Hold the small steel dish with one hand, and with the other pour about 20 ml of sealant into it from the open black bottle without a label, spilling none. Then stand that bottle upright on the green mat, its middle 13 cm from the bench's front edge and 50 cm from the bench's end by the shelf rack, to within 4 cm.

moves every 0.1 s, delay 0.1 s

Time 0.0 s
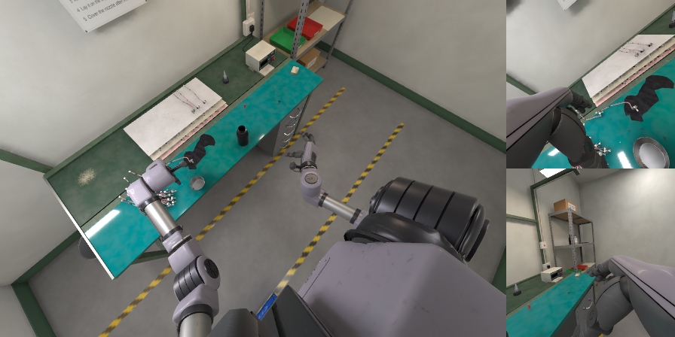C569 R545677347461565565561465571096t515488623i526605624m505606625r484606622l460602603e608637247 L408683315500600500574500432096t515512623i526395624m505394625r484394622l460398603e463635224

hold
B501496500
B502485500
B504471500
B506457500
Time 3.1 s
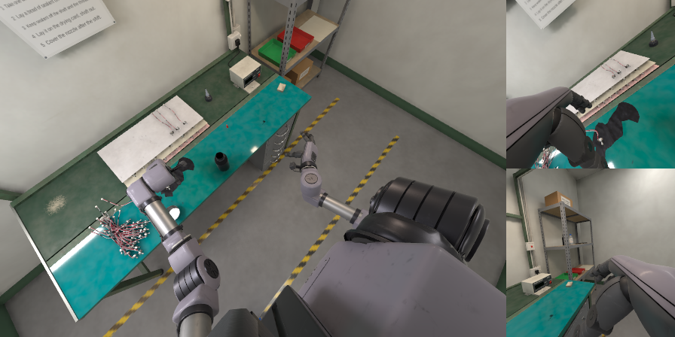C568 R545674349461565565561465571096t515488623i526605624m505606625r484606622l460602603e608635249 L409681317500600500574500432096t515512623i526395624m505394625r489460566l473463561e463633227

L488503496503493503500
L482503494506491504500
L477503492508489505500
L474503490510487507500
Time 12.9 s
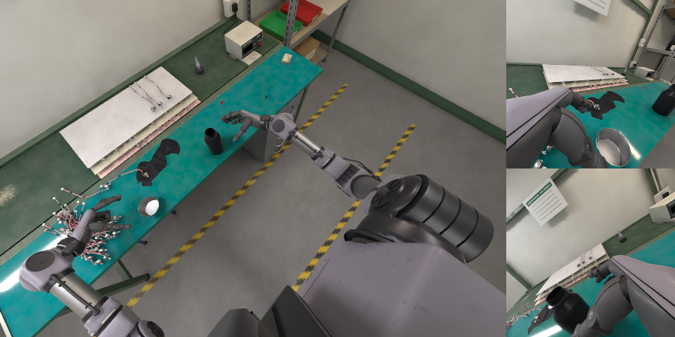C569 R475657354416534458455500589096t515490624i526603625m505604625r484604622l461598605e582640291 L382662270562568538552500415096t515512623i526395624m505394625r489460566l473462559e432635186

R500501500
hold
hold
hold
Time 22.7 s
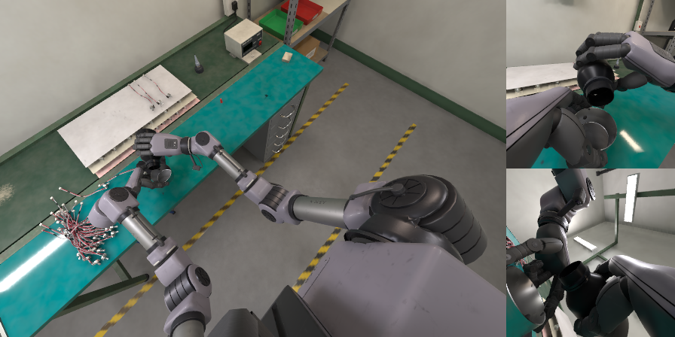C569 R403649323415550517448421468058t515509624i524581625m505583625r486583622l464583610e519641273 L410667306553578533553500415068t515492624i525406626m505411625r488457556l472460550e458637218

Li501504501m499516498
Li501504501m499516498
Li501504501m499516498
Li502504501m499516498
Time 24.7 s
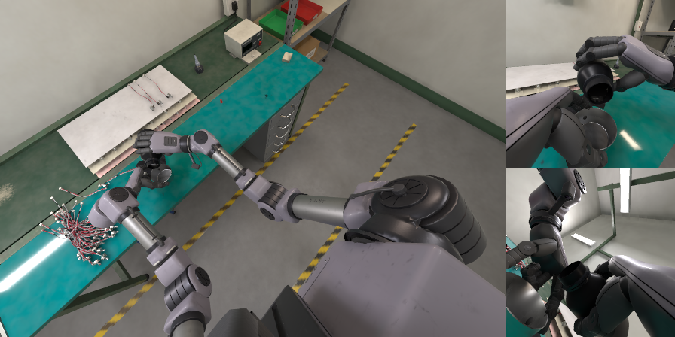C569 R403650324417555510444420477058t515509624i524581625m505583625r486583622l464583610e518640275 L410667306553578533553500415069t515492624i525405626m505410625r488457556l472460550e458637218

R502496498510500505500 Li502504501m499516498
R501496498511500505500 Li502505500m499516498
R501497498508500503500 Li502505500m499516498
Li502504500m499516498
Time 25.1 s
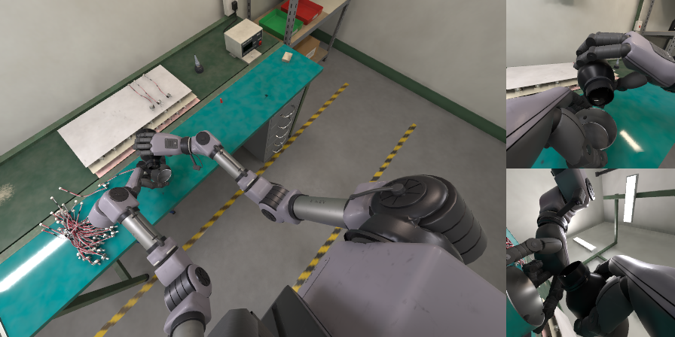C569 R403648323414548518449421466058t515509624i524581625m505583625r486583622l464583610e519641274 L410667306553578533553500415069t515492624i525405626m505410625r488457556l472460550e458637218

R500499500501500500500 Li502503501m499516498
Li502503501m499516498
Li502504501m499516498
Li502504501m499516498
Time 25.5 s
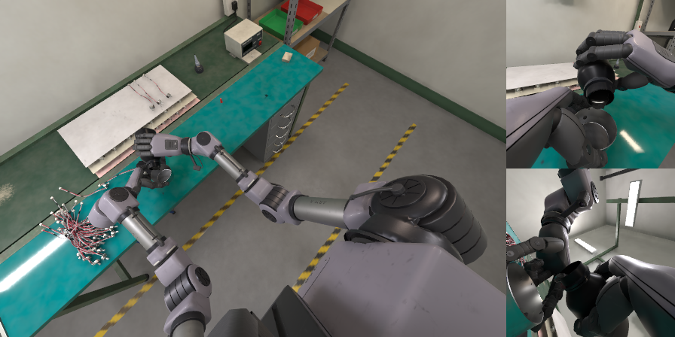C569 R404648323414547519449422464058t515509624i524581625m505583625r486583622l464583610e519641273 L410667306553578533553500415069t515492624i525405626m505410625r488457556l472460550e458637218

R499499500 Li502504501m499516498
Li502504501m499516498
Li502505501m499516498
Li502505501m499516498
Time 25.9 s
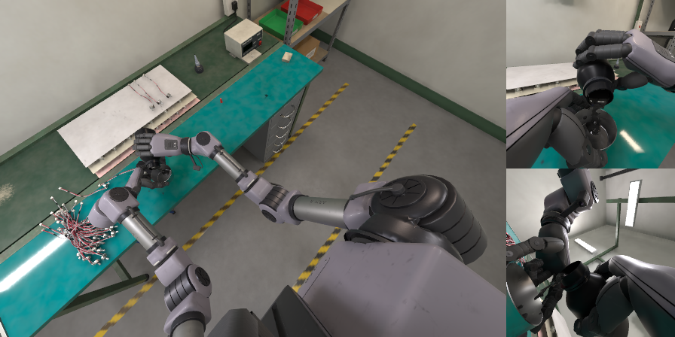C569 R403648323414547519449422464058t515509624i524581625m505583625r486583622l464583610e519641273 L410667306553578533553500415069t515492624i525405626m505410625r488457556l472460550e458637218

Li502505500m499516498
Li502505500m499516498
Li502504501m499516498
Li502503501m499516498
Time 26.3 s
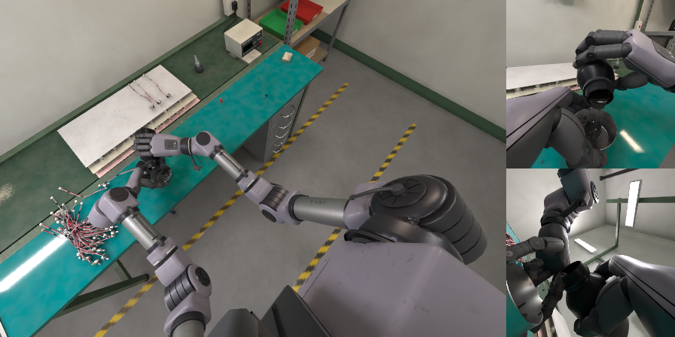C569 R403648323414547519449422464058t515509624i524581625m505583625r486583622l464583610e519641273 L410667306553578533553500415069t515492624i525406626m505410625r488457556l472460550e458637218

Li502504501m499516498
Li502505501m499516498
Li502504501m499516498
Li502504501m499516498
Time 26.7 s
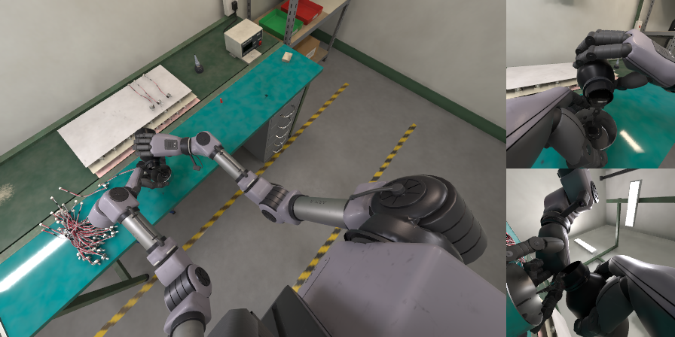C569 R403648323414547519449422464058t515509624i524581625m505583625r486583622l464583610e519641273 L410667306553578533553500415069t515492624i525405626m505410625r488457556l472460550e458637218

Li502505500m499516498
Li502505500m499516498
R500500500499500500500 Li502504500m499516498
R499501501493500497500 Li502503501m499516498
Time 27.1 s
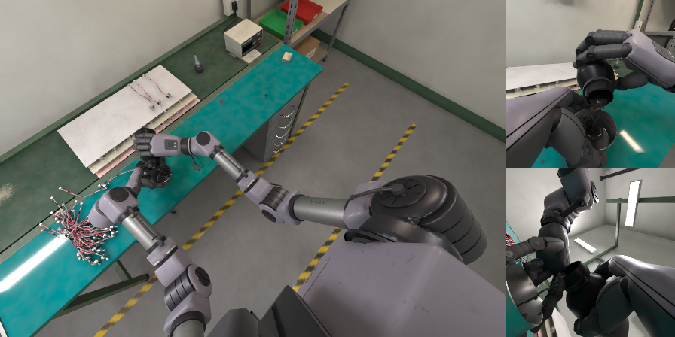C569 R403648323414547519449422464058t515509624i524581625m505583625r486583622l464583610e519641273 L410667306553578533553500415069t515492624i525406626m505410625r488457556l472460550e458637218

R499502502487500495500 Li502503501m499516498
R499502502485500494500 Li502504501m499516498
R500503501485500494500 Li502504501m499516498
R500503501485500494500 Li502504501m499516498
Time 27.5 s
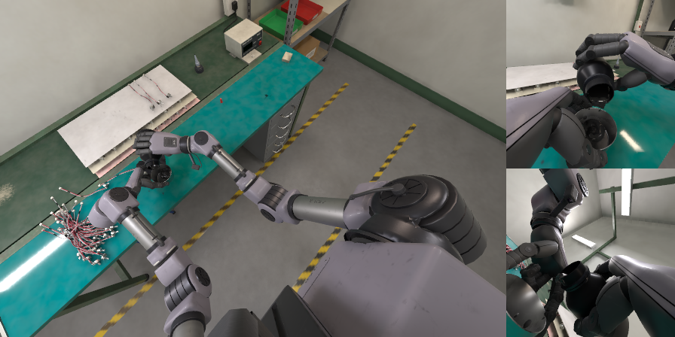C569 R403649323417555510445420477058t515509624i524581625m505583625r486583622l464583610e518640274 L410667306553578533553500415069t515492624i525405626m505410625r488457556l472460550e458637218

R499502502486500494500 Li502504501m499516498
R499501501492501496500 Li502505501m499516498
Li503505500m499516498
R500500499500500500500 Li503505500m499516498
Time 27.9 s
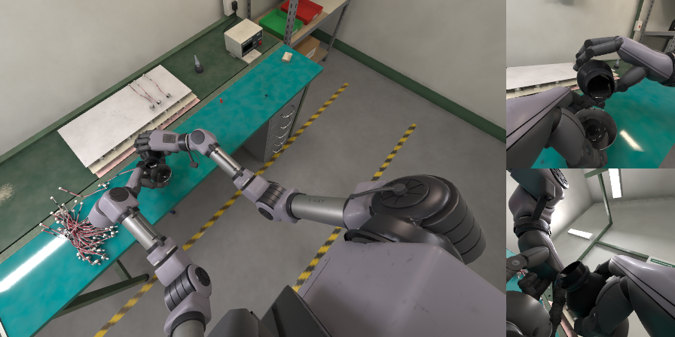C569 R403650323422562500438422492058t515509624i524581625m505583625r486583622l464583610e516639274 L410667306553578533553500415069t515492624i525405627m505410625r488457556l472460550e458637218

Li503504501m499516498
R500499501 Li503503501m499516498
Li503504501m499516498
Li503505501m499516498
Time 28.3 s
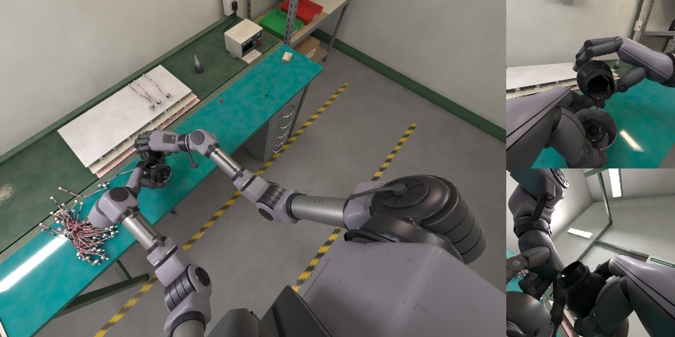C569 R403650323422562500438422492058t515509624i524581625m505583625r486583622l464583610e516639274 L410667306553578533553500415069t515492624i525405626m505410625r488457556l472460550e458637218

Li503504501m499516498
Li503504501m499516498
Li503504500m499516498
Li503505500m499516498
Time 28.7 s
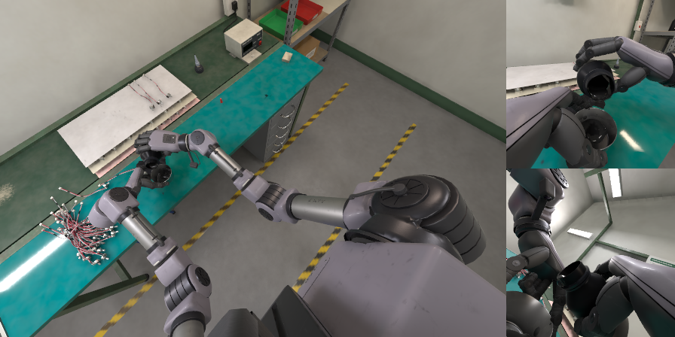C569 R403650323422562500438422492058t515509624i524581625m505583625r486583622l464583610e516639274 L410667306553578533553500415069t515492624i525405627m505410625r488457556l472460550e458637218

Li503504501m499516498
Li503503501m499516498
Li503504501m499516498
Li503505501m499516498
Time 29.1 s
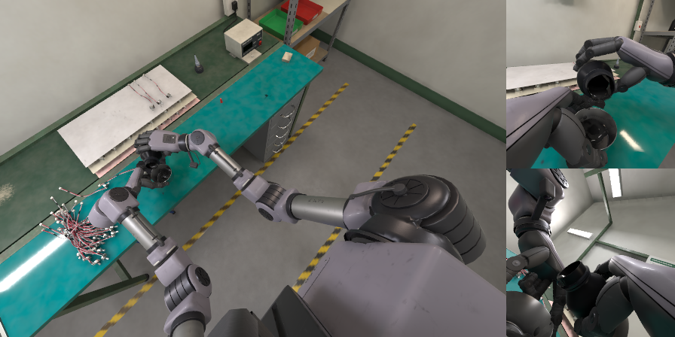C569 R403650323422562500438422492058t515509624i524581625m505583625r486583622l464583610e516639274 L410667306553578533553500415069t515491624i525405626m505410625r488457556l472460550e458637218

Li503504501m499516498
Li503504501m499516498
Li503505500m499516498
Li503505500m499516498
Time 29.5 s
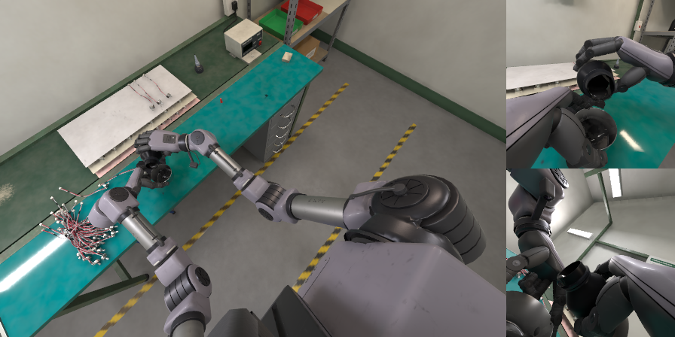C569 R403650323422562500438422492058t515509624i524581625m505583625r486583622l464583610e516639274 L410667306553578533553500415069t515492624i525404627m505410625r488457556l472460550e458637218

Li503504500m498516498
Li503503501m498516498
Li503503501m498516498
Li503504501m498516498
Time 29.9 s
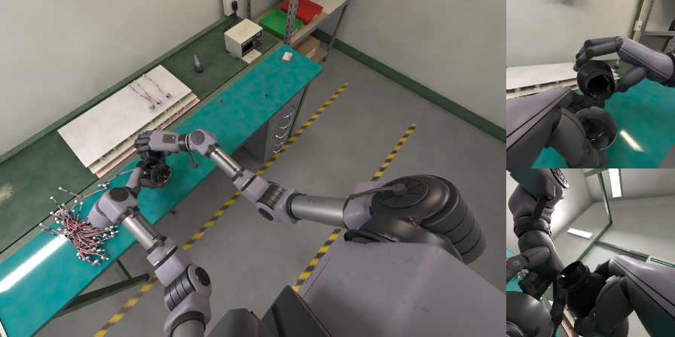C569 R403650323422562500438422492058t515509624i524581625m505583625r486583622l464583610e516639274 L410667306553578533553500415069t515491624i525405626m505410625r488457556l472460550e458637218

Li503504501m498516498
Li503504501m498516498
Li503504501m498516498
R500499500499500500500 Li503504501m498516498
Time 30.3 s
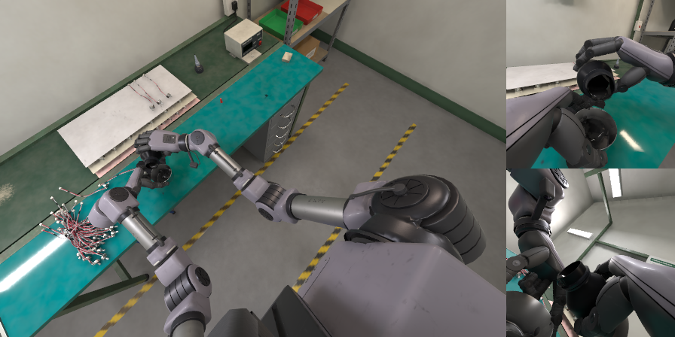C569 R403650323422562500438422492058t515509624i524581625m505583625r486583622l464583610e516639274 L410667306553578533553500415069t515491624i525405626m505410625r488457556l472460550e458637218

R500499500497500499500 Li503505501m498516498
R500499500494500497500 Li503505500m498516498
R500498500491500496500 Li503505500m498516498
R500498500488500495500 Li503504501m498516498
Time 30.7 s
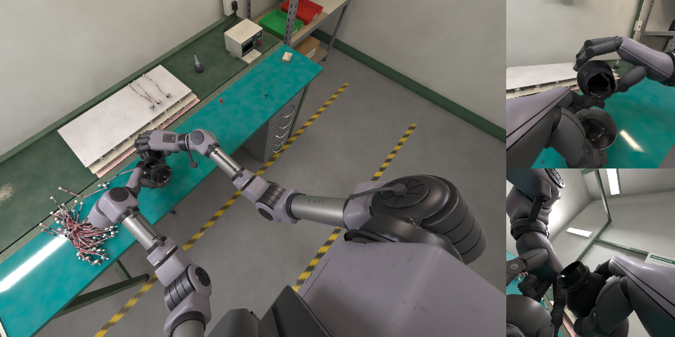C569 R403650323423563497437423496058t515509624i524581625m505583625r486583622l464583610e516639274 L410667306553578533553500415069t515492624i525405626m505410625r488457556l472460550e458637218

R500498500485500494500 Li503503501m498516498
R500497500483500493500 Li503504501m498516498
R500496500483500493500 Li503504501m498516498
R500495500484500494500 Li503504501m498516498
